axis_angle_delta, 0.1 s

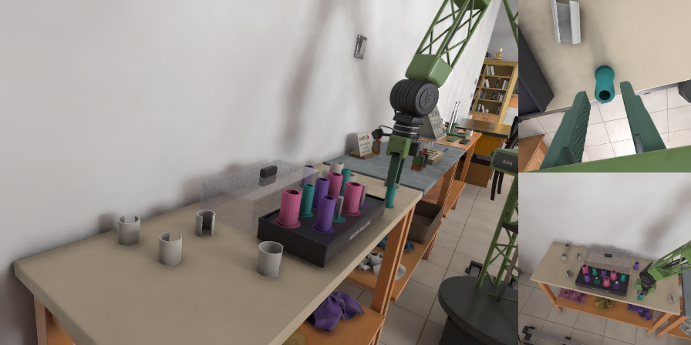R 792 33 66, 0 0 -100, -84 -55 0, 38. Base. Camera 1486 743 332, -36 -89 -29, -93 34 11

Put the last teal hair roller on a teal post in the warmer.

position: 0.0 0.0 -1.9; rotation: 0.70 0.71 0.00 0.4
base: 0.0 0.0 0.0
